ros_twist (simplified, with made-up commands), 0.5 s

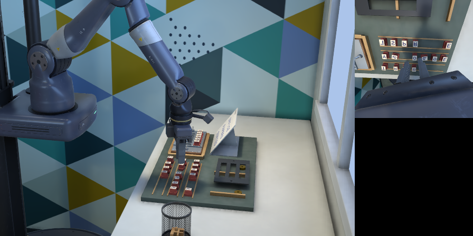R 511 -94 89, 0 1 -100, 34 -94 -1, 23. Base. Camera 736 -1555 785, -15 92 -36, 99 17 2

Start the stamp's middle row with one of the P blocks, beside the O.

twist: {linear: {x: -0.005, y: -0.064, z: -0.054}, angular: {x: -0.01, y: 0.00, z: -0.34}}
gripper: {position: 0.023}
cmd_vel: {linear: {x: 0.000, y: 0.000}, angular: {z: 0.000}}
